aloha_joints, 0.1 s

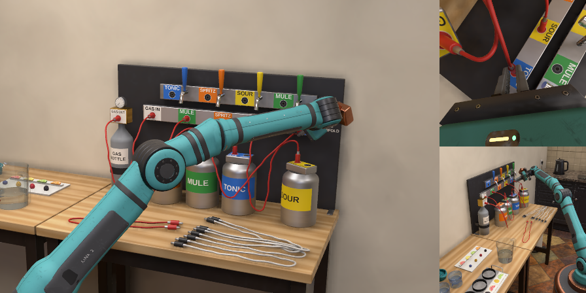R joints 61 39 44 62 82 -22, 713 -778 1077, 86 25 -45, 20 64 75, 14. Camera -1212 -557 1493, 97 2 -24, 3 -100 3
[1.066, 0.681, 0.772, 1.084, 1.426, -0.388, 0.12]

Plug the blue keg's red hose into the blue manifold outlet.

[1.063, 0.689, 0.759, 1.089, 1.417, -0.379, 0.00]
